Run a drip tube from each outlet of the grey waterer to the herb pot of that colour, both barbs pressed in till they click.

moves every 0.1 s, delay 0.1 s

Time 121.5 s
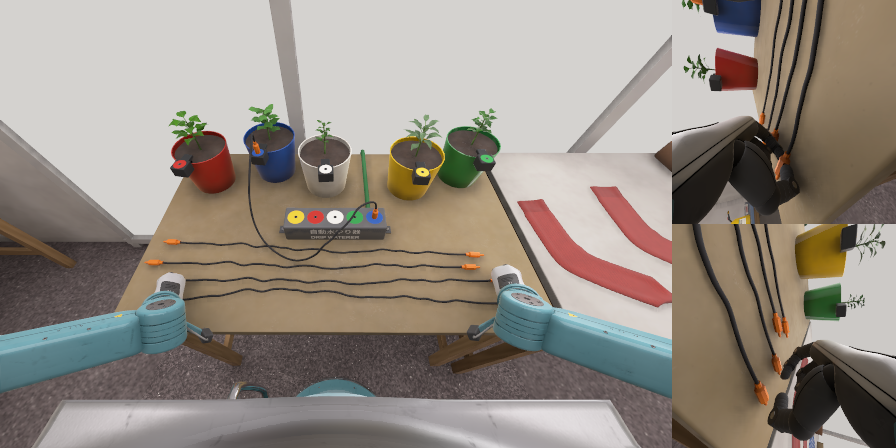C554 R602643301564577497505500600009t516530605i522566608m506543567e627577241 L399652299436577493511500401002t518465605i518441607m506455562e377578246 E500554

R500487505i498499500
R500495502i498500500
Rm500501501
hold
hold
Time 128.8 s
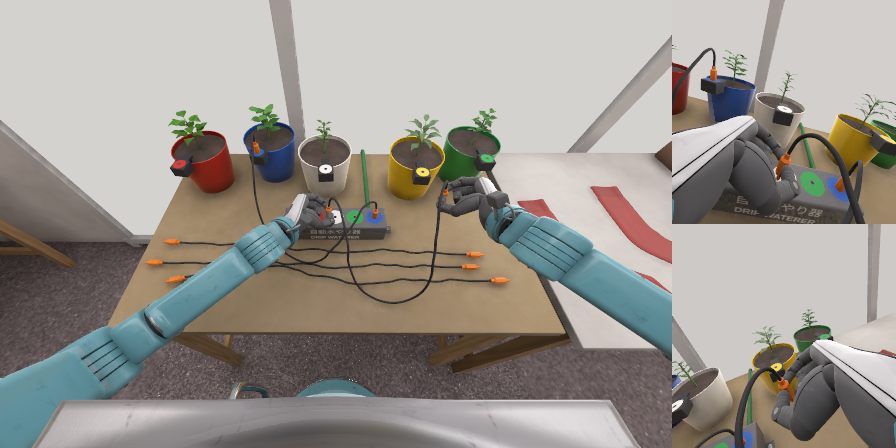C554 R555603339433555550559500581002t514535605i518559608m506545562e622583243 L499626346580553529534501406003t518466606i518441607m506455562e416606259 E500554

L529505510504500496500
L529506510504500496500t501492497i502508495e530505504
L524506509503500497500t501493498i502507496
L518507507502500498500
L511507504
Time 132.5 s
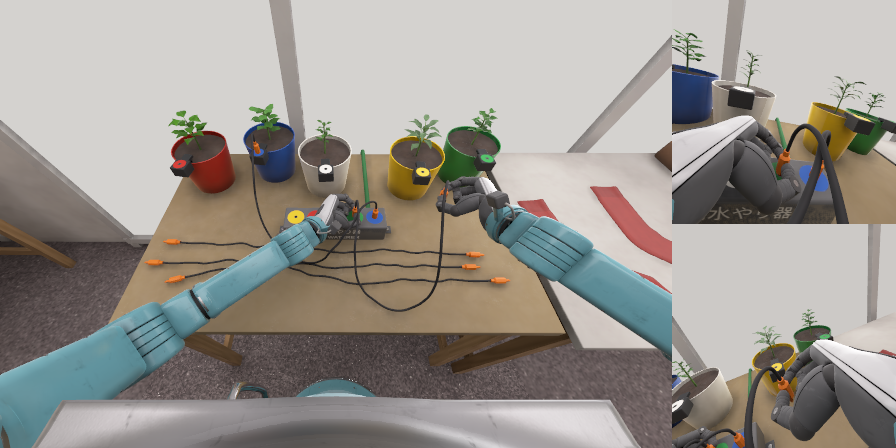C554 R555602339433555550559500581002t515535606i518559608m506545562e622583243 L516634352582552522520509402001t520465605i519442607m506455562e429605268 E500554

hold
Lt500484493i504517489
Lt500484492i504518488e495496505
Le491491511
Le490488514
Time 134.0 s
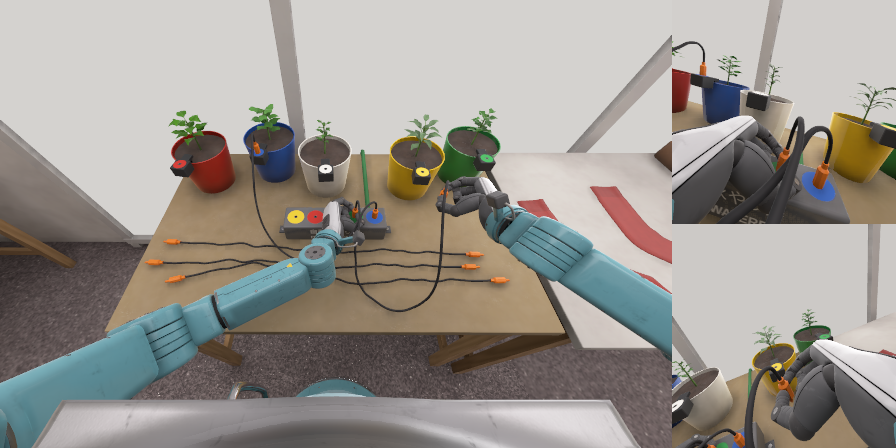C554 R555602339433555550559500581003t515535606i518559608m506545562e622583243 L515635353568551552552516416001t521464604i519442607m506455562e434606268 E500554

L498511499499495501500
hold
hold
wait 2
L497511500499507500500e488497504
L497512500499515500500e477493509
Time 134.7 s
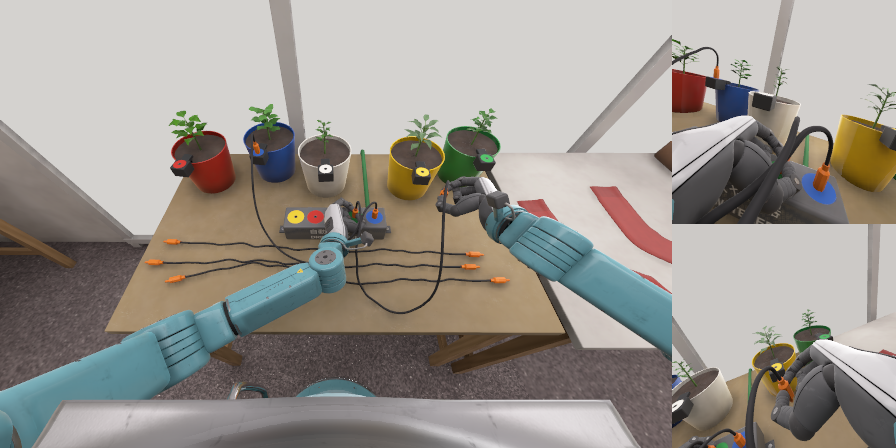C554 R555602339433555550559500581003t515535606i518559608m506545562e622583243 L515635353564552557557516420001t522464604i520441607m506455562e439607266 E500554

L497512500499519501500
L498510500500520501500
L498509500500519501500
L497509500499518500500
L498509499499512500500
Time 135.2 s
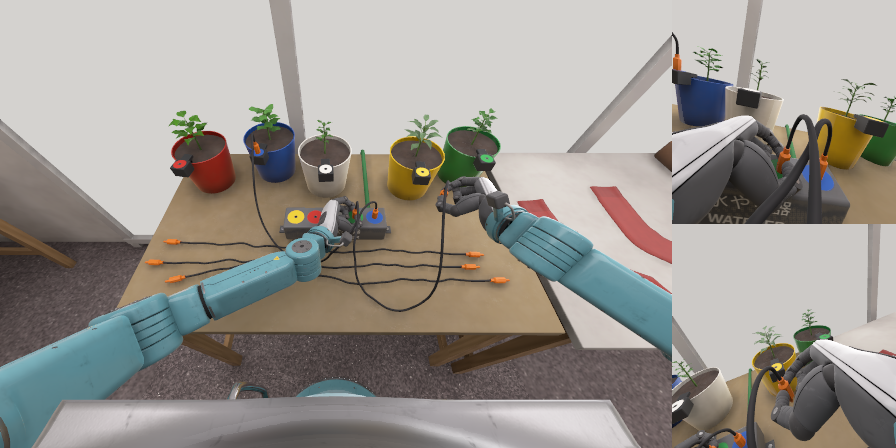C554 R555602339433555550559500581003t515535606i518559608m506545562e622583243 L516636352577552537533517407001t522464604i520442607m506455562e428602272 E500554

L498509499
hold
hold
hold
L498510499498493500500
L498510498497485500500e513511488
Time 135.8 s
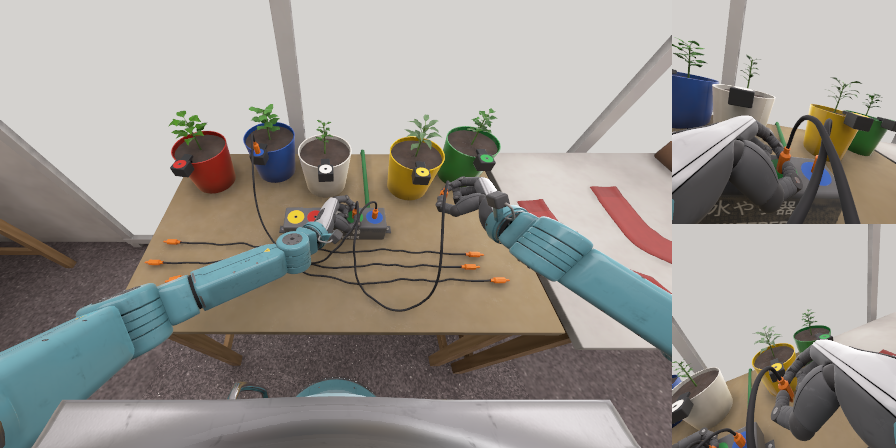C554 R555602339433555550559500581003t515535606i518559608m506545562e622583243 L516636352582551527521517404001t523464604i520442607m506455562e425600274 E500554

L498511498498481500500e519514486
L498511499499481501500
L498511499499481501500
L498511499499483500500
L497508499496495499500
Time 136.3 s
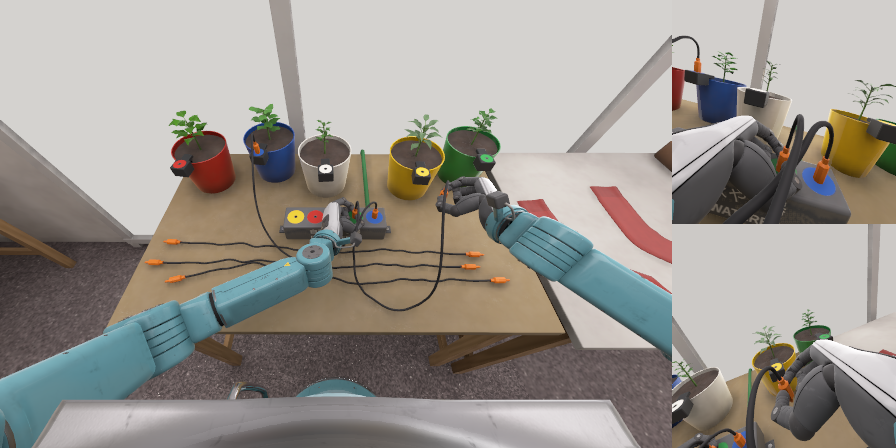C554 R555602339433555550559500581003t515535606i518559608m506545562e622583243 L516636353570552549548516414000t522464603i520441607m506455562e434605269 E500554

L497506500494509498500t499488495i502514492
L497504500494517498500t500496499i500506498
L497503500495517498500t501500500i501500500
L498501500496511498500t501501500i501499500
L498499499497505499500t501501500i501498500
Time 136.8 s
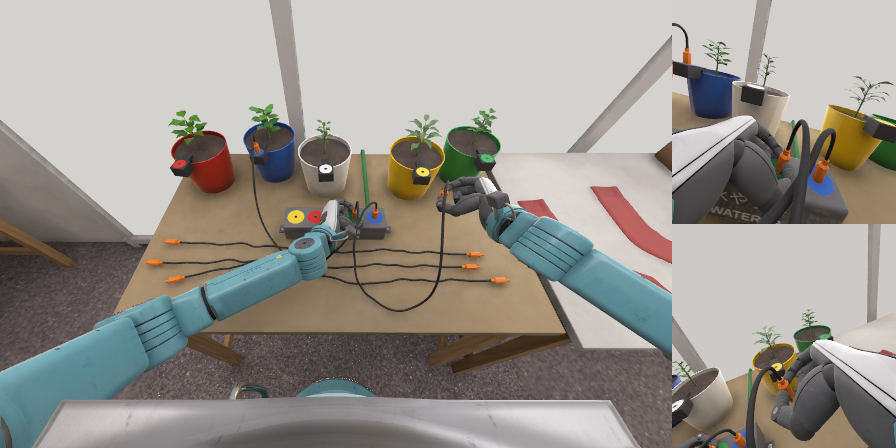C554 R555602339433555550559500581003t515535606i518559608m506545562e622583243 L516636352577553536538508408002t522465605i519441607m506455562e429603271 E500554

L495497499t500502500i501498500
L491496497t499505501i500494500m500500502e488496501
L483493494500500499500t496509501i498493500m500501506e479495498
L476490491t496507501i498495500m500502507
L472489490m500501507
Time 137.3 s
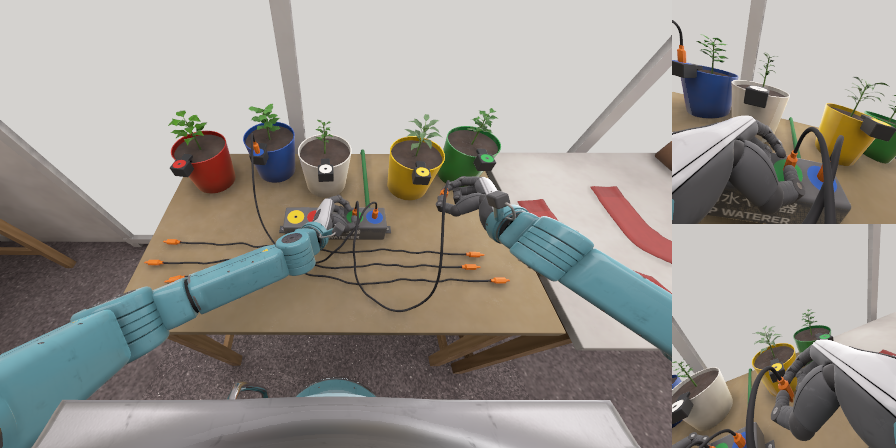C554 R555602339433555550559500581003t515535606i518559608m506545562e622583243 L511634350579553531534505406011t521471606i519434608m506456565e422600272 E500554

L472489490t498500500m500500506
L477490492
L482492494i499500500
L488495495m500500501
L493497497
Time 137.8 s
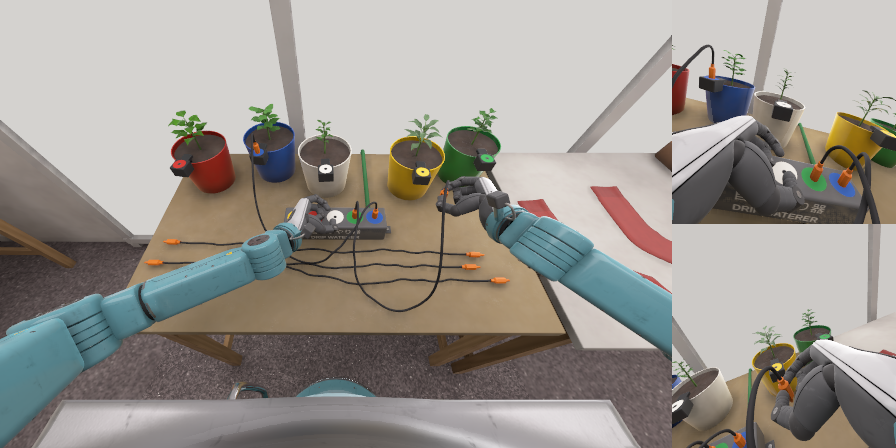C554 R555602339433555550559500581003t515535606i518559608m506545562e622583243 L498629346579553531534505406015t517474606i518432608m506457573e409597268 E500554

L497499499
hold
hold
hold
L498493499499497501500t500498500i500503500e498496504
L495485498498494502500t500495500i500505500e496494505
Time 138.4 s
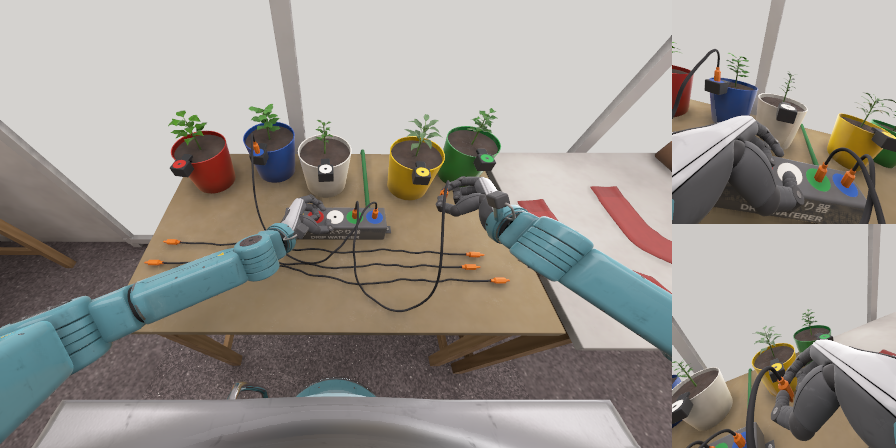C554 R555602339433555550559500581003t515535606i518559608m506545562e622583243 L496628345579553531534505406014t517474606i517432608m506457574e407597267 E500554

L487473496496488504500e495493505
L479463493495482505500i500505500e495493505
L471461489494479505500i500505500
L467465487493479506500t500499500i500505500
L468471487493481506500t500498500i500505500
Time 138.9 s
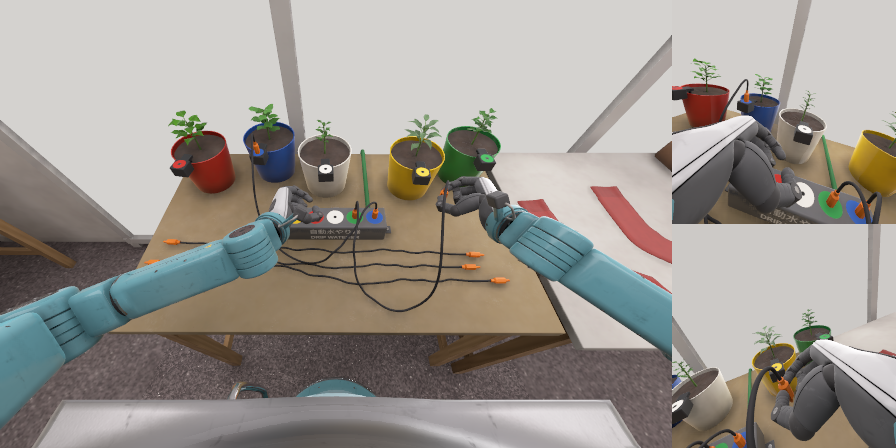C554 R555602339433555550559500581003t515535606i518559608m506545562e622583243 L487613342566560545556501417006t517469606i518439608m506457574e404593270 E500554

L472476489494483505500t500497500i500505500e503496507
L480484492496487504500t500496500i500505500e503497507
L487491495498492502500i501505499
L494496498499496501500t500497500i500505499
Lt500497500i500503500
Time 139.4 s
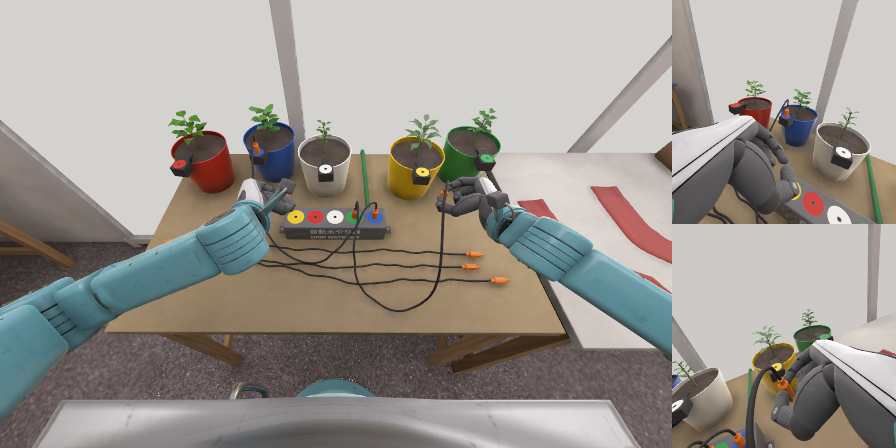C554 R555603339433555550559500581003t515535606i518559608m506545562e622583243 L474603337548569554575500434000t517465606i519446608m506457574e404592272 E500554

Lt500497500i500502500
L500500500t500497500
Lt500496500
Lt500495500 B501495498
Lt500500499 B502484495
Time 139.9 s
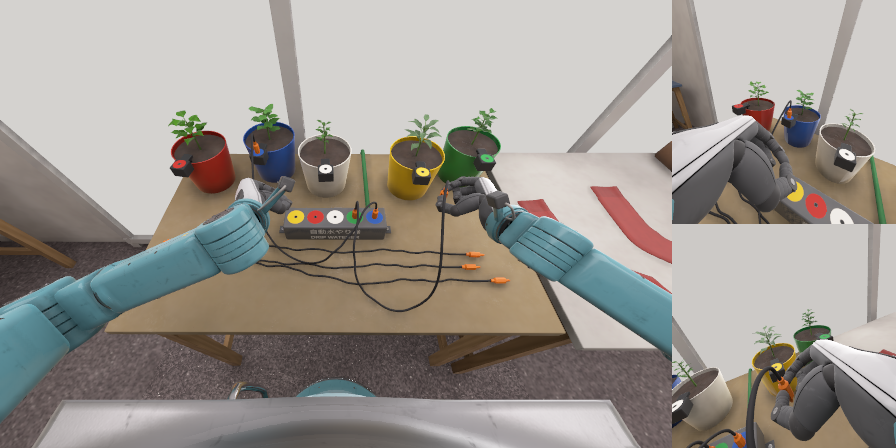C554 R555602339433555550559500581003t515535606i518559608m506545562e622583243 L473602337547569555576500435000t517461607i519448608m506457574e405592272 E500554

Lt501499498i501503498m500500499 B503473492
Lt501499498m500500497 B504462489
B505453486
Lm500500497 B506446483
Li500502499m500500497 B506441481
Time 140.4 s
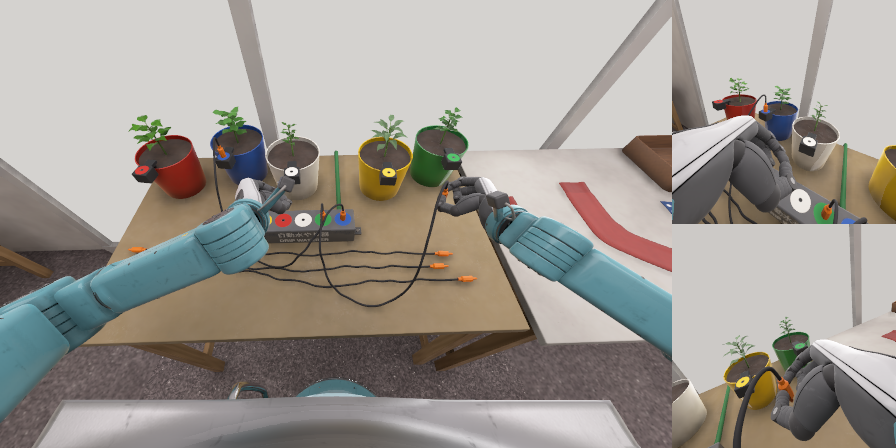C554 R555602339433555550559500580003t515535606i518559608m506545562e619583243 L473602337547569555576500435000t518461606i520449607m506457571e402592271 E500554

B506437481
B507436481
B507437480
B506439481
B505443483
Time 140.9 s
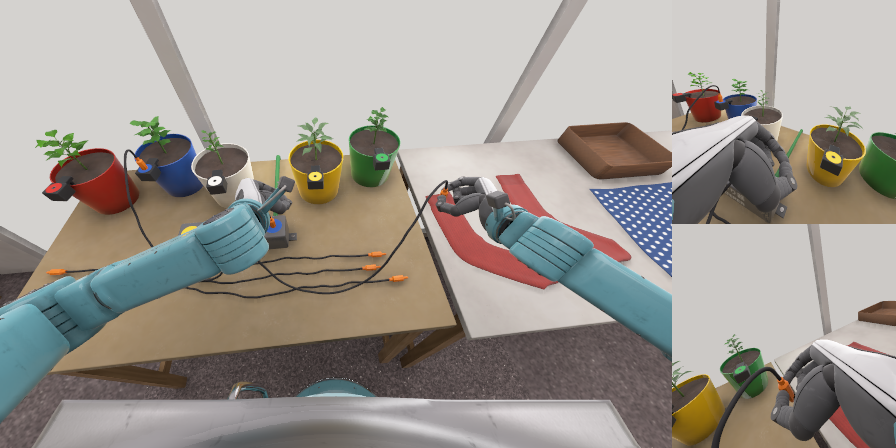C554 R555603339433555550559500581003t515535606i518559608m506545562e619583243 L473602337547569555576500435000t518461606i519449607m506457569e401592271 E500554

B505450485
B505459487
B504468489
B502478493
Li500501499 B501489497
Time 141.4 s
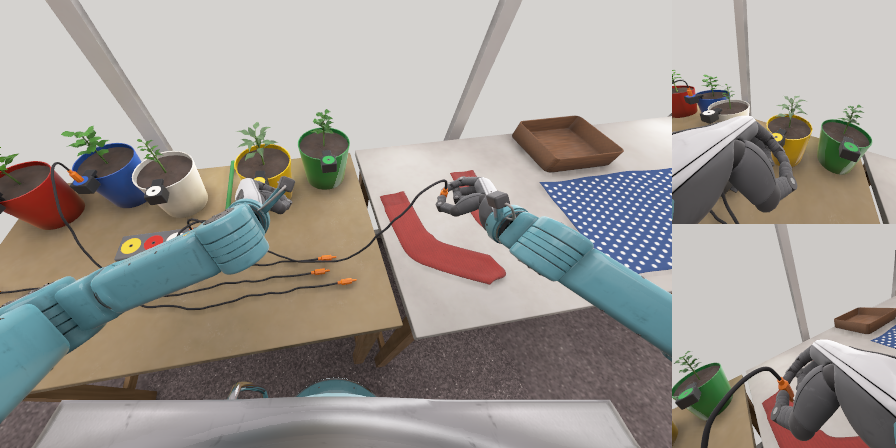C554 R555603339432555550559500581003t515535606i518559608m506545562e621583243 L473602337547570555576500435000t518461606i519449607m506457569e403592271 E500554

hold
hold
hold
hold
hold
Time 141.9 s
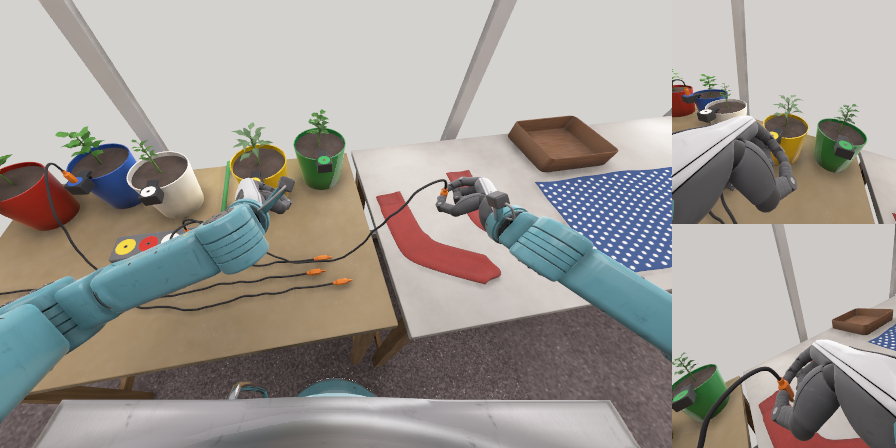C554 R555603339433555550559500581003t515535606i518559607m506545562e622583243 L473602337547569555576500435000t518461606i519449607m506457569e405592272 E500554

hold
hold
Lt500499499
hold
hold
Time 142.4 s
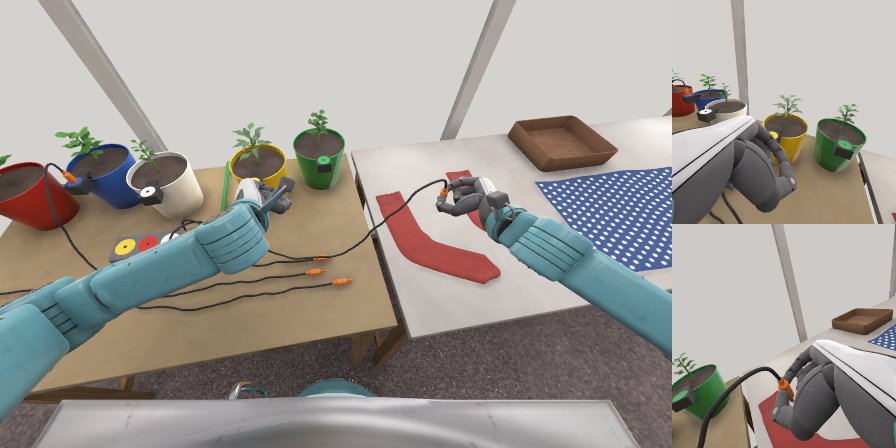C554 R555603339433555550559500581003t515535606i518559607m506545562e622583243 L473602337547569555576500435000t518461606i519449607m506457569e405592272 E500554

Lt500499500
hold
hold
R497500503 L502501506
R492499506500499501500 L505502513
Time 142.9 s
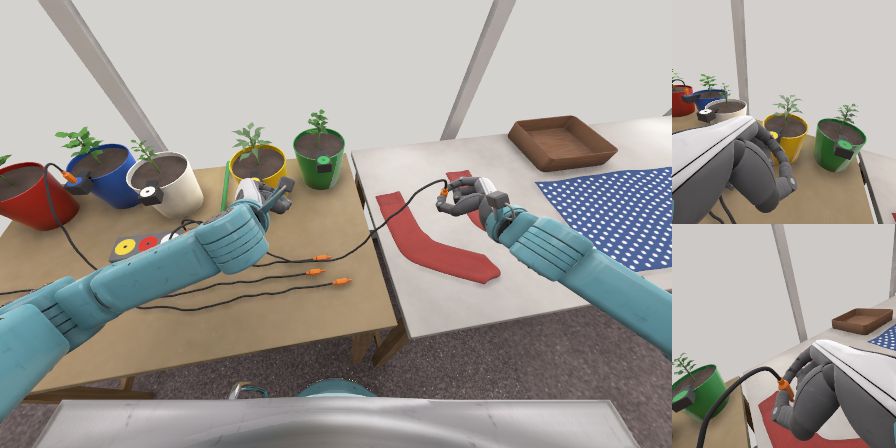C554 R555603339433555550559500581003t515535606i518559607m506545562e622583243 L473602337547569555576500435000t518461606i519449607m506457569e405592272 E500554

R485499512500497501500 L509504525
R478499517499496502500 L513506537
R472499522499496502500 L513507548e521494520
R469498524500496502500 L512508554t500498499e523490523
R467498524500496501500 L509507557e524488523
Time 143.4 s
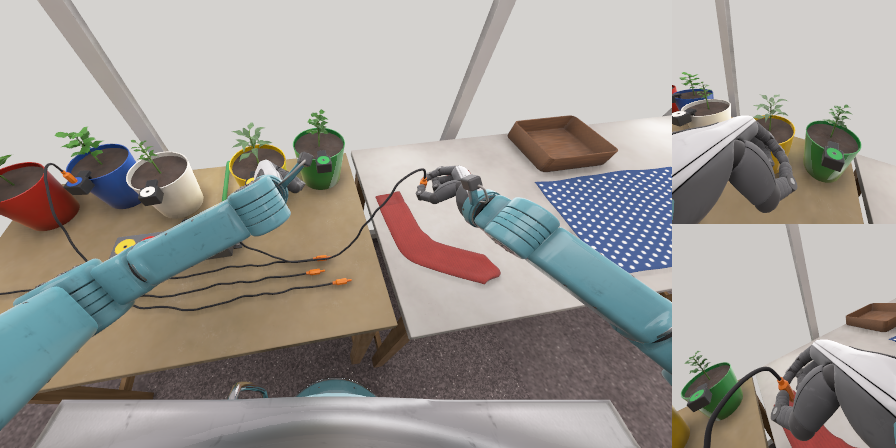C554 R544602348428553545555502584003t515535606i518559607m506545562e615588251 L479605356547570555576500435000t518461606i519449607m506457569e412591278 E500554

R467498524500497501500t501507496i502491495 L507507558e526487522
R466498524499497502500t500508495i502490494 L503506559e526485521
R466498524499496502500t500510494i502488493 L499507558e527484521
R467498524500496502500t501511494i502487492 L494508554e526483519
R467499524500496502500t502512494i503486491 L491509548e526483516
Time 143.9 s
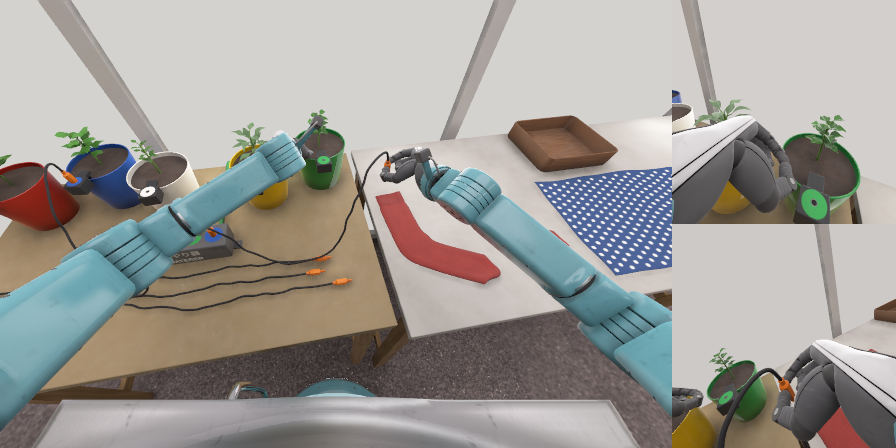C554 R527601359424552540549504587002t514535605i518559607m506545562e601593267 L481609384547570554576500435000t517461606i519449607m506457569e426583290 E500554

R466499523500496502500i503485491 L489511538e523485512
R466499523500496502500 L489513527e518489508
R466500523499497502500 L492512515e511495504
R466501522499497502500 L496510506
R467502521500497502500 L498509502
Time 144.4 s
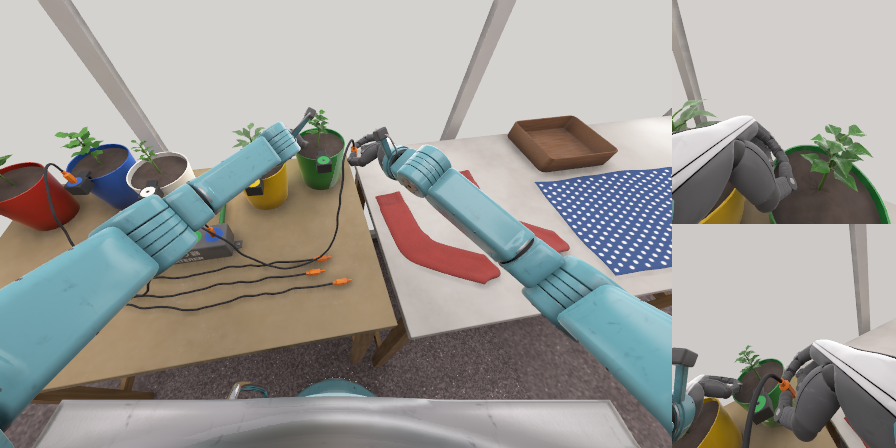C554 R507601373419549534542507590000t512536604i520558607m506545562e585592280 L476615402547570554576500435000t517461606i519449607m506457569e437577296 E500554

R469503519500497501500 L499510500
R473505515500498501500 L500510500
R478507512 L500509500
R485510509 L499509499
R490510506500500500500t503507497i501490494 L497509498
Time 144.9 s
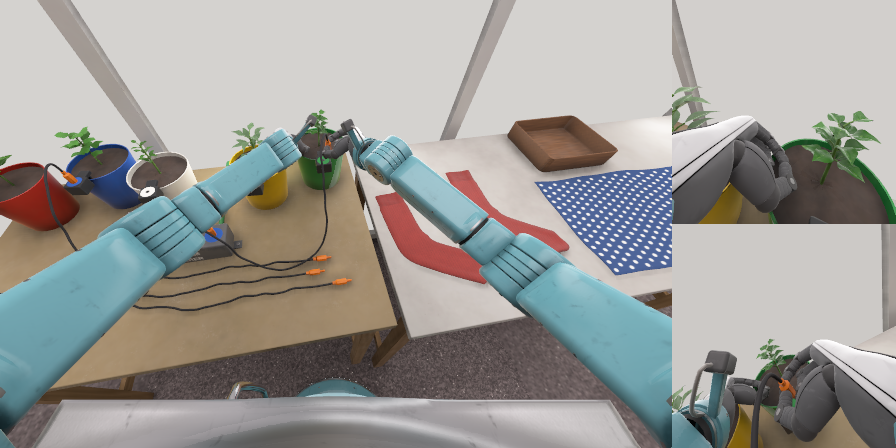C554 R493604381417547530538508592000t512536604i520558607m506545562e570589288 L477619402547570555576500435000t517461606i519449607m506457569e439577296 E500554

R494509503t504503500i500494497 Lm500499500
R497507501
L495508499
Rt502504498
Lt500499499
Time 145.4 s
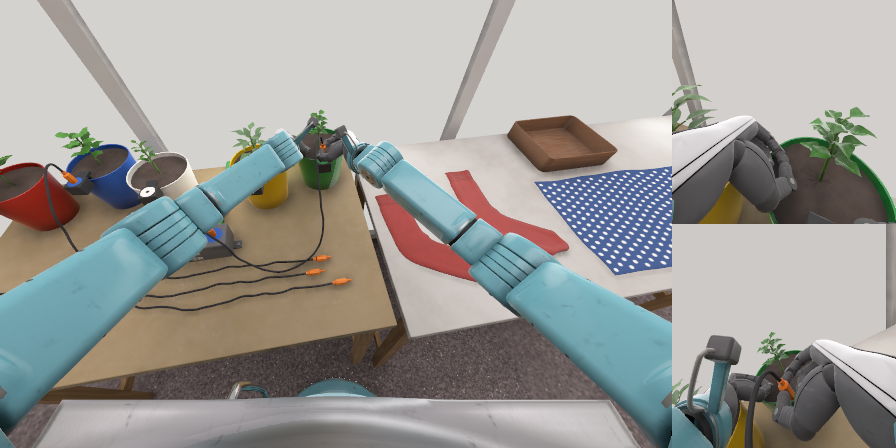C554 R490607382417547530538508592002t514535606i519559608m506545562e566589288 L477620402546570554576501434000t517461606i519449607m507456568e440578296 E500554

hold
hold
hold
hold
R499501501
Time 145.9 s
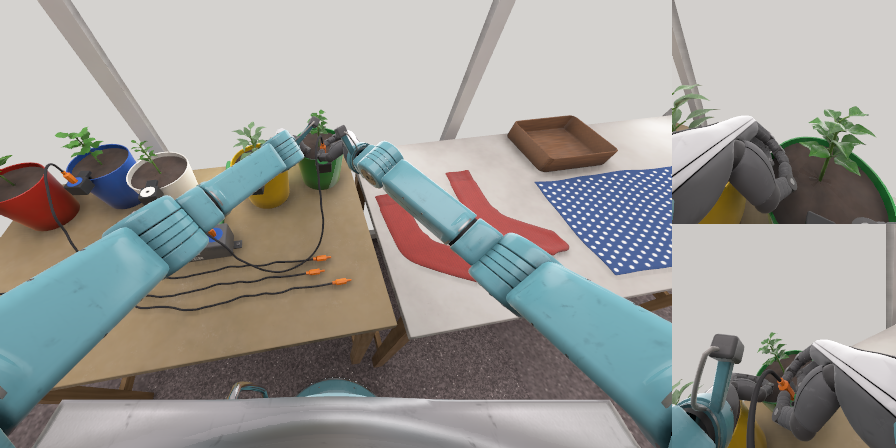C554 R490607382417547530538508592002t514535605i519559608m506545562e566589288 L477620402545571554576502435000t517461605i519449607m507456568e440577296 E500554

hold
hold
hold
hold
R499500500
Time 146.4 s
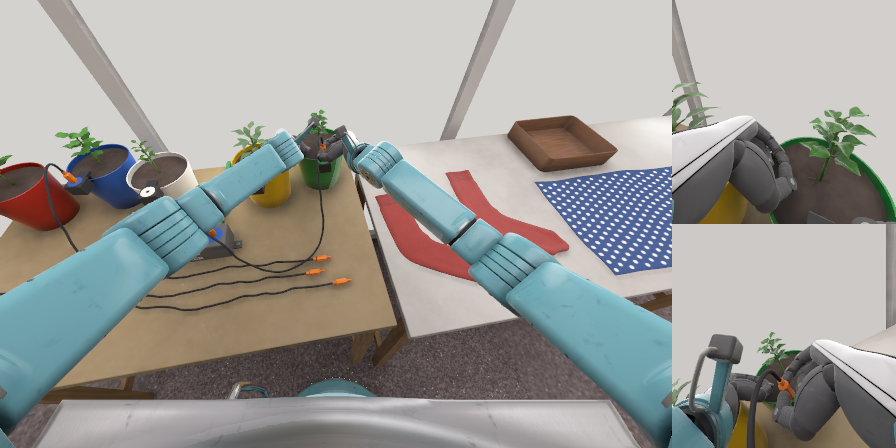C554 R490607382417547530538508592002t514535605i519559608m506545562e565589288 L477620402546570555576501435000t517461605i519450607m507456568e440577296 E500554

hold
hold
hold
hold
hold
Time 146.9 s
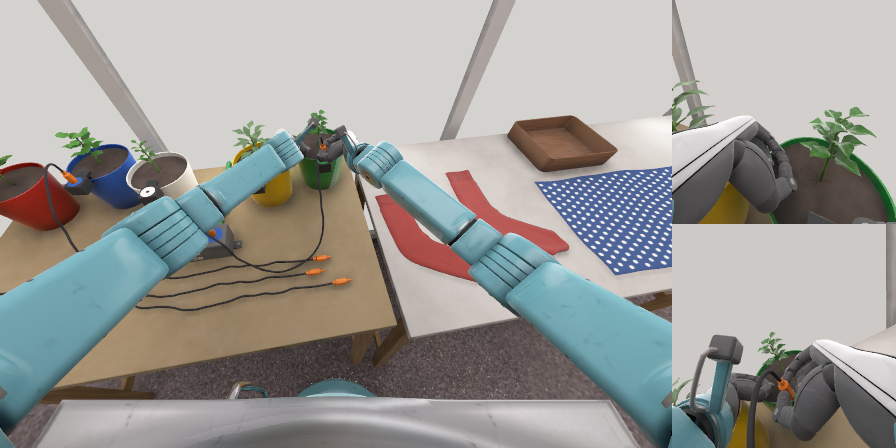C554 R490607382417547530538508592002t514535605i519559608m506545562e565589288 L477620402546570555576502435000t517461605i519450607m507456568e440578296 E500554

hold
hold
hold
hold
hold
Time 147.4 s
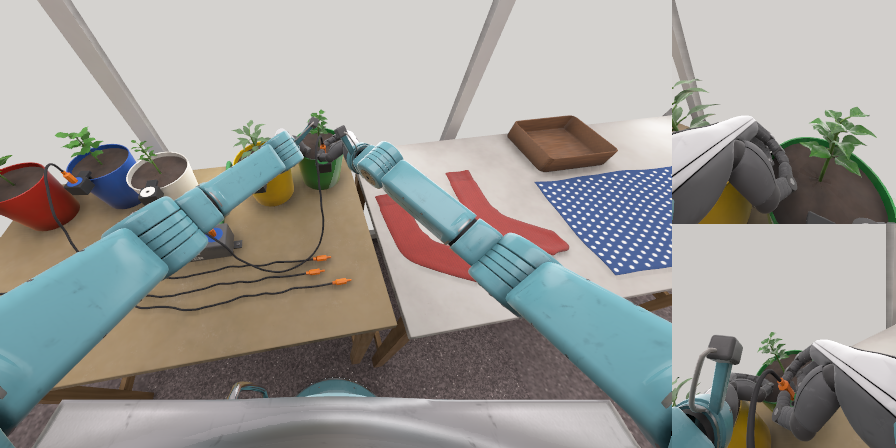C554 R490607382417547530538508592002t514535605i519559608m506545562e565589288 L477620402546570555576501435000t517461605i519450607m507456568e440578296 E500554

hold
R499502501497500502500e502495504 L495508499i501500500
R498504501494500503500i501493495e502494505
R499506502495500502500t502505497i501492495 L496508499i500499500
R499507501 L497508500
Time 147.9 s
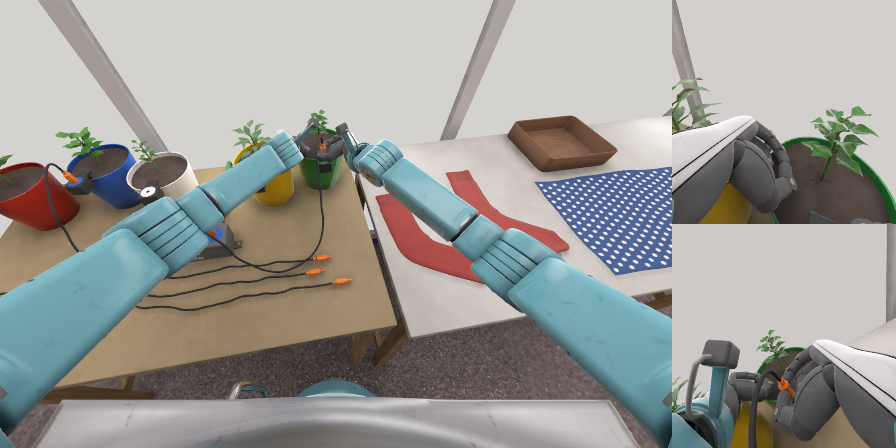C554 R490608382416546528538514592002t514535605i519559608m506545562e566587289 L477620402546570555576501435000t517461605i520449607m506456567e440578296 E500554

R499506500
R499506500501498500500 Lm500501501
R499508501502492500500t501506498i501491495 L497508499
R501509501502487499500t502508497i502490494
R502508502501490499500t501509496i502488493
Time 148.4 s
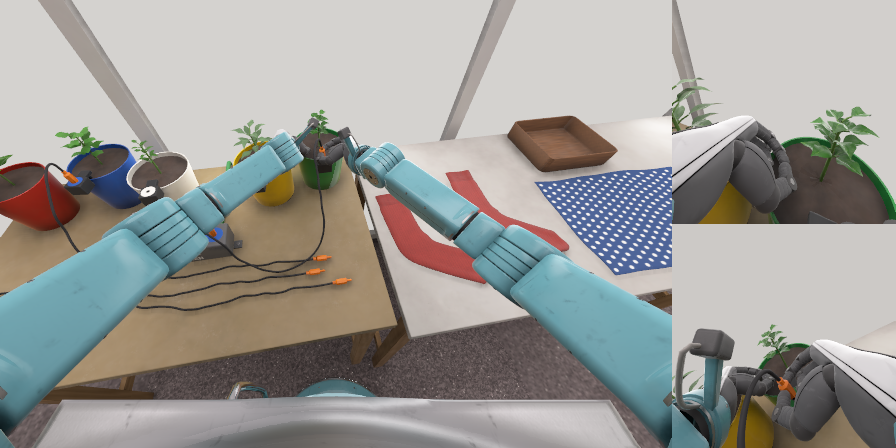C554 R489610382414545522530512594002t514535605i518559607m506545562e567586290 L477620402546569555576501435000t517461605i520449606m506456567e440578296 E500554

Rt502511495i503487492
Rt501513494i503485491 Li500500501
Rt502515493i504484490
Rt501514493
hold
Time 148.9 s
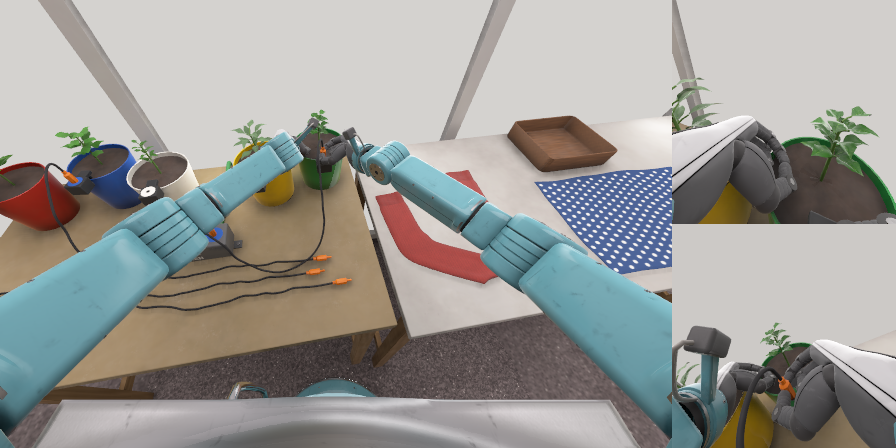C554 R490611382413546517525511596001t514535604i518558607m506545562e569582293 L477620402546570555576501435000t517461605i520449607m506456567e440578296 E500554

hold
hold
R501506500501495500500t502515492i504483488
R501508500503491499500t502516492i504482488
R502509500504490498500
R503510501503493498500t502516492
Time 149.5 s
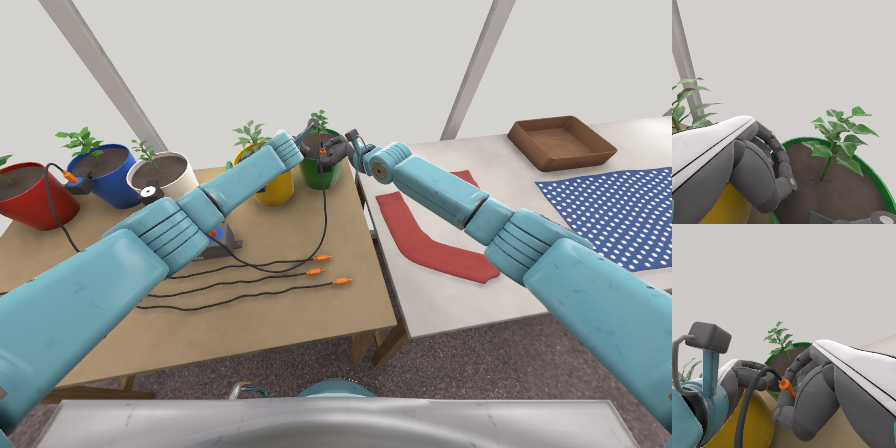C554 R489611382412545512518509598001t513536604i519558607m506545562e570580294 L477620402546570555576501435000t517461605i520449607m506456567e440578296 E500554

R503511501502500499500e502497501
R501511500501506499500e500511494 Li500501500
R501511500501508499500e496522487
R500511500500510499500e491528483
R500511500500513499500
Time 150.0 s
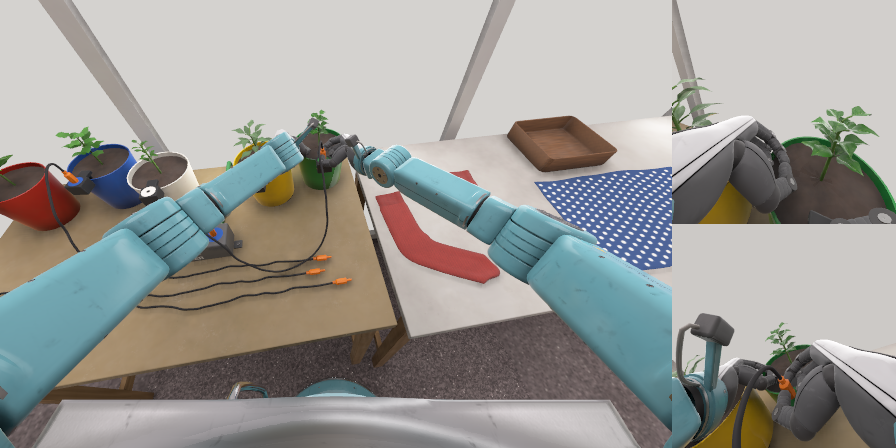C554 R489611382412546516519503598001t514535604i519558607m506545562e570581294 L477620402546570555576501435000t517461605i520450607m506456567e440578296 E500554

R501512500500517499500
R501512501500520500500t500515493
R502512501499520500500
R503512501499513499500
hold
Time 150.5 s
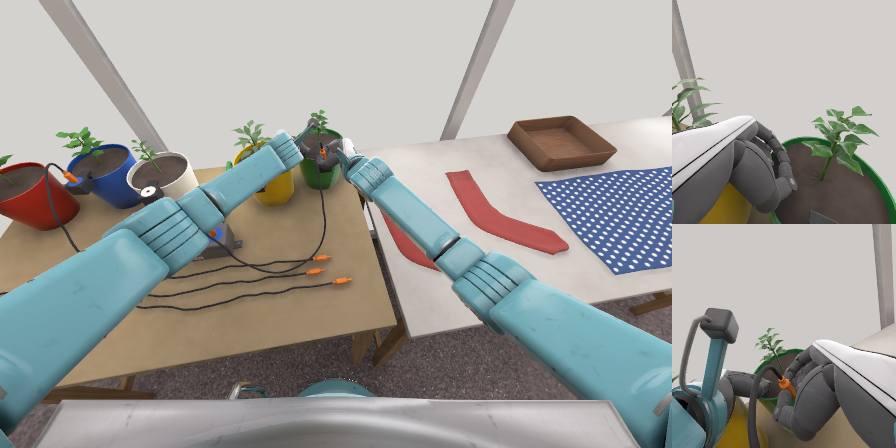C554 R490611383420545540546502589001t514536604i519558607m506545562e558595283 L477620402546570555576501435000t517461605i520450607m506456567e440578296 E500554

hold
hold
R502512501e503500500
Re510495505
Re514492509
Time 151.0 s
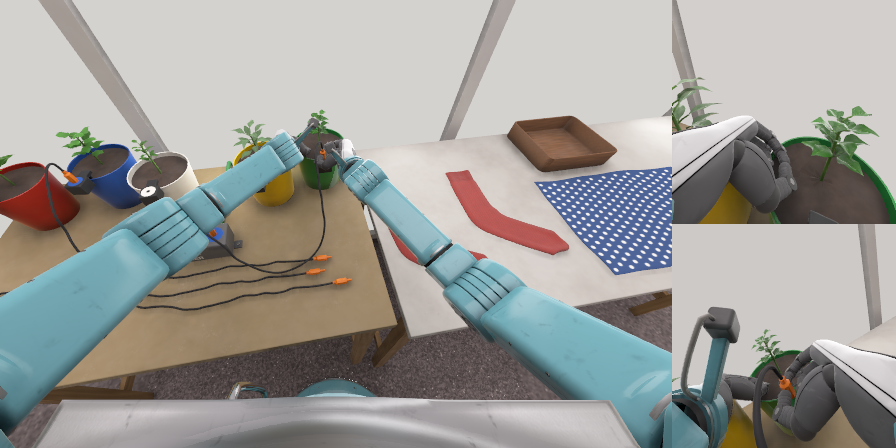C554 R490611383422545543549502587000t513536604i519558607m506545562e557596282 L477620402546570555576501435000t517461605i520450607m506456567e440578296 E500554

Re515490510
Re514488511
Re513487511
Re511486511
R503513502498495499500
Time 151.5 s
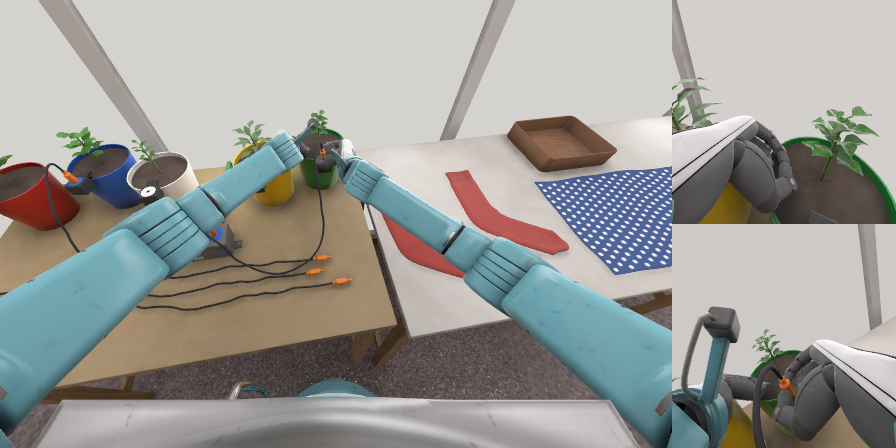C554 R490611383422545543549502587000t513536604i519558607m506545562e564589288 L477620402546569555576501435000t517461605i520450607m506456567e440578296 E500554

R503514503498487499500
R503515502499483499500t506517492i503484490e514481511
R503515502500482499500
R503515502500481499500
R502514501499481500500
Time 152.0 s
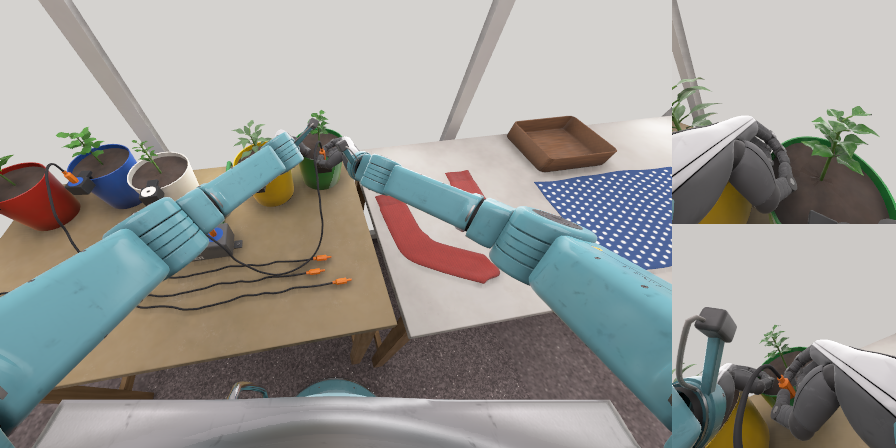C554 R489612383415546525529501596001t516536604i519558606m506545562e571578295 L477620402546569555576501435000t517461605i520450607m506456567e440578296 E500554

R504512502499488499500
hold
hold
R502512500499500500500
hold
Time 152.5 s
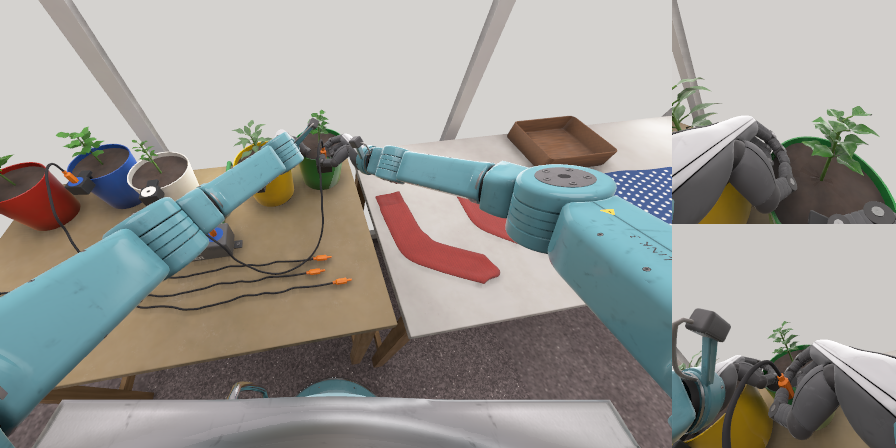C554 R490612383412546509511501599001t518535604i519558606m506545562e570566301 L477620402546569555576501435000t517461605i520450607m506456567e440578296 E500554

hold
R500514499498507499500
R499515498498515499500
R501515498499519499500e497550475
R502515499500520499500e488544476
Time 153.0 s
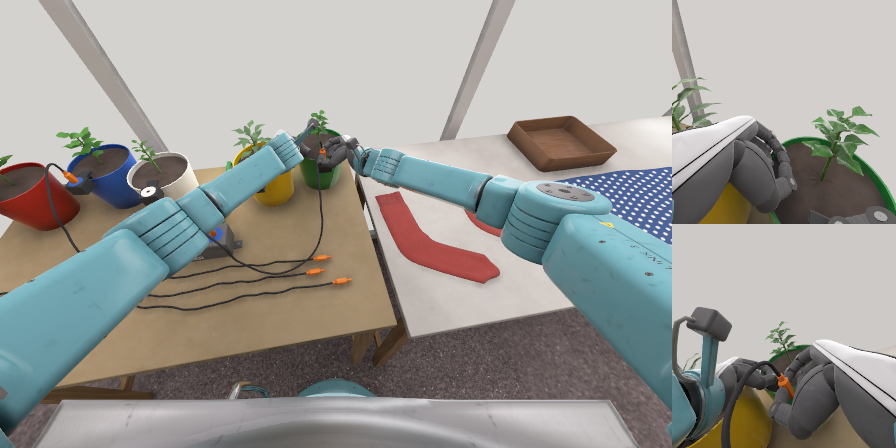C554 R489612383413546517520501598001t518536604i519558606m506545562e571574298 L477620402546569555576501435000t517461605i520450607m506456567e440578296 E500554

R501512500500521500500
R502512500499520500500
R502511500499513500500
hold
hold
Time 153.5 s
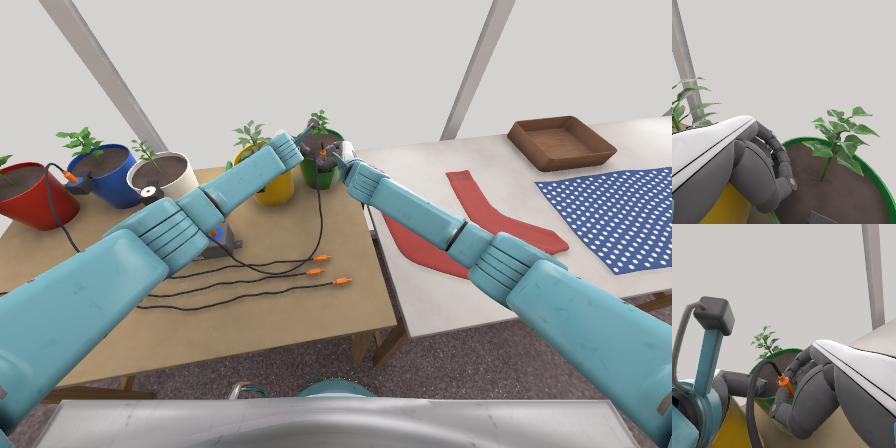C554 R490613383422546543549500587001t518536604i519558607m506545562e565589289 L477620402546569555576501435000t517461605i520450607m506456567e440578296 E500554

R502509501494494502500
R502506501490487504500t502513494i502487492
R502504501491490504500t501504498i501495498 L498505500
R502502501494496502500t500499500i499500500 L499503500
R501500501496499501500i499501500 L499501500
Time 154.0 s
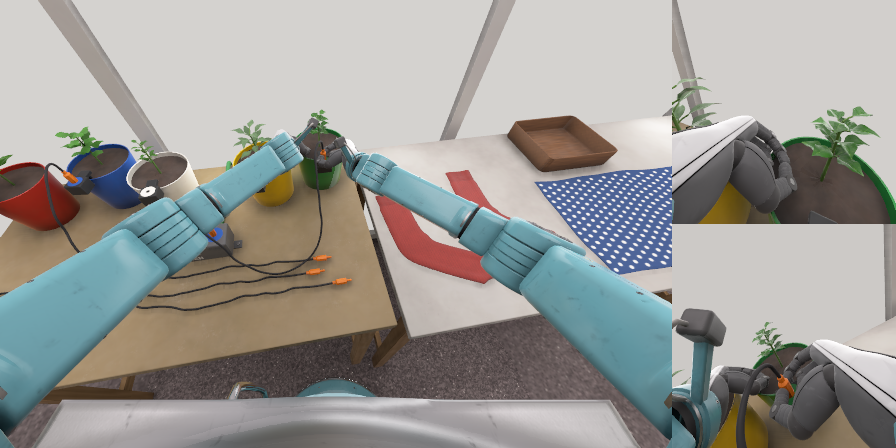C554 R490613383416546530538510592001t517535604i520558607m506545562e569583292 L477620402546569555576501435000t517461605i520450607m506456567e440578296 E500554

R501499501497500501500t500498499i499501500 L500498500
R504498499t501498500i500502500 L500494499
R509495497t500494501i499506500m500499502 L500489497i500500499m500500501
R517492492t500491501i499509500m500499506e522497497 L500482490t500502500i499497500m500500502
R523490489t500493501i499506500m500498507e530496495 L500479482t500507501i498490501m500500504
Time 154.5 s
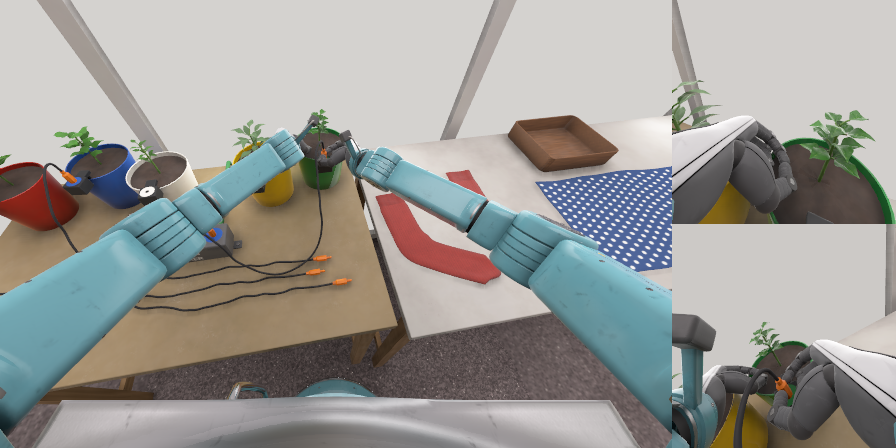C554 R492612382415546527538515592007t517531605i519562607m506545563e572581292 L478618401547569555576500435000t517461605i520449607m506456568e439578295 E500554

R526489488t500498501m500499507 L500482476t500510501i498486501m500500506
R526489489m500500506 L503486473t500509501i498488500e478507493
R523490491 L503491475
R518492492 L503495479t500502500
R512496495 L502497486
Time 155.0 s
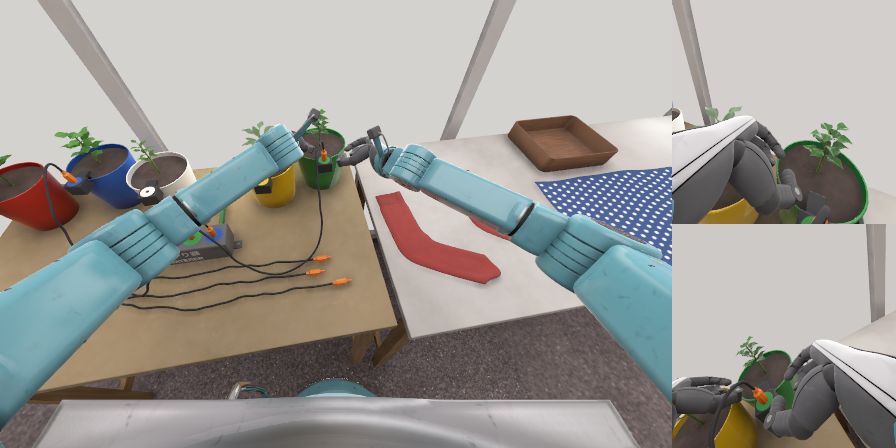C554 R505606376415546528538515591015t517526606i518568607m506543573e588579289 L479609390547570555576500435011t517471606i518434608m506456574e428581292 E500554

R507498497m500500501 L502499492t500499500i500501500
R503499498 L500500496
hold
hold
R500501501
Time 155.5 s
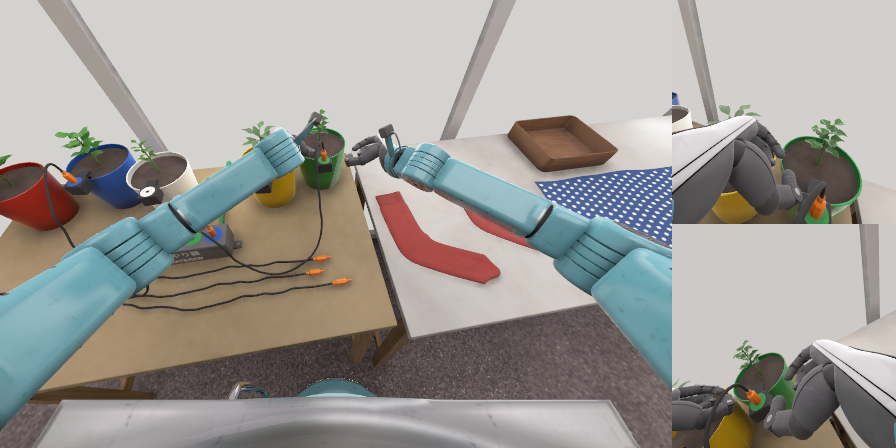C554 R509604375415546527537515592015t517526606i518568607m506543574e592578288 L481608385547570554576500435010t517471606i517435608m506457574e426583291 E500554

Lm499500501
hold
hold
R504498498500499497500t500501500 L498500495
R510496495499498493500 L499498488
R519493489498497486500t500505498i500495498m500500499 L501495475
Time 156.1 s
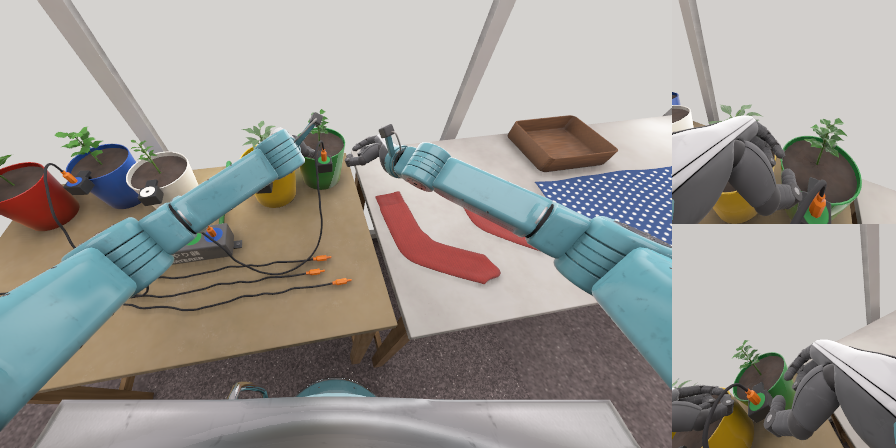C554 R509604374416547527537514592015t517526606i518568607m506543574e592578288 L481608385547570555576500435010t517471606i518435608m505457574e426583290 E500554

R527491483497496480500t500502500i499498501m500501500 L503492463500500500500m501500500e484508489
R536492478497495477500t500503499i500498500m500500499e530466497 L499490453499501503500e479506488
R540493474497494476500t501510497i501491497m500500498 L494489448497504507500e476503488
R542494473497494476500t500499500i500498500m500500501 L487489448494508514500e473496492
R542495472496494477500t501506498i501492497m500500499 L479489451491510520500e472488496
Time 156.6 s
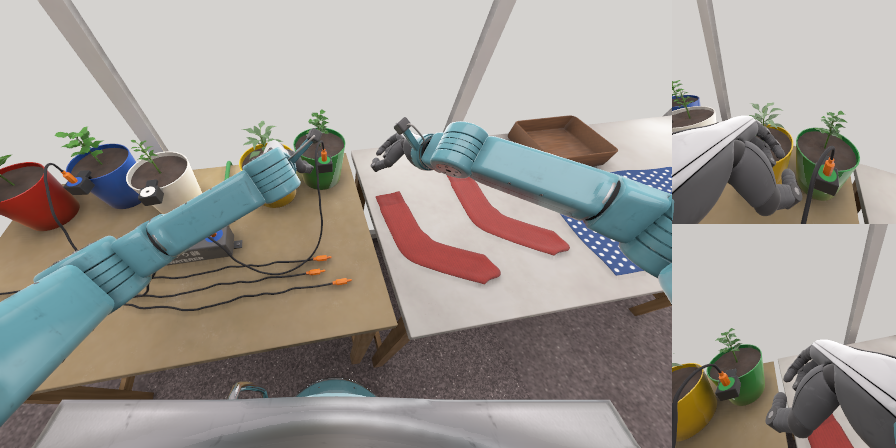C554 R526601365435574519534506594007t517532605i518564606m506543573e605564286 L480604364544572553575502434010t517471606i517435608m506457574e417587285 E500554

R542497472496494477500t500495502i499504502m500500502 L470490456489511523500e470483496
R541497472496494476500m500500501 L464493461489512523500e467480494
R541498472496494476500 L458495466489512523500
R541498473497494476500 L454497471489512523500
R541499473497494476500 L452499476489512523500
